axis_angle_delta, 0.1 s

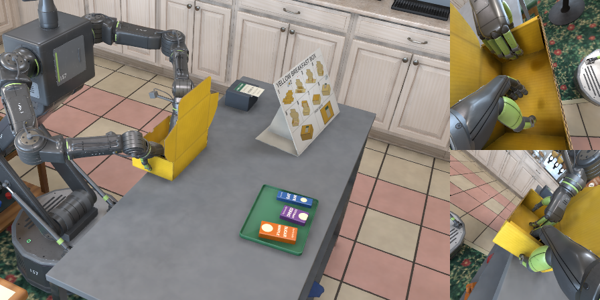R 507 -112 848, 0 11 -99, 2 99 11, 19, tips 15 41 122, 21 74 125, 4 75 124, -13 75 121, -27 77 109. L 508 56 849, -15 34 -93, -35 86 37, 52, tips 15 -13 124, 21 -79 126, 4 -80 125, -12 -81 122, -28 -83 110. Base. Camera 1255 -1317 1946, -30 76 -58, 90 42 8

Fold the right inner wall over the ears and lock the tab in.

right position: 0.1 0.3 0.2; rotation: 0.98 -0.19 0.00 4.0; gripper: 0.0; thumb: 0.4 2.9 -1.6; index: 0.0 -1.6 -0.4; middle: 0.0 -0.6 -0.2; ring: 0.0 -0.4 -0.1; little: 0.0 0.0 0.0
left position: -0.3 0.4 -1.0; rotation: 0.91 0.40 -0.12 1.5; gripper: 5.8; thumb: 0.0 0.1 0.0; index: 0.0 -1.3 -0.1; middle: 0.0 0.0 0.0; ring: 0.0 0.0 0.0; little: 0.0 0.0 0.0
base: 0.0 0.0 0.0
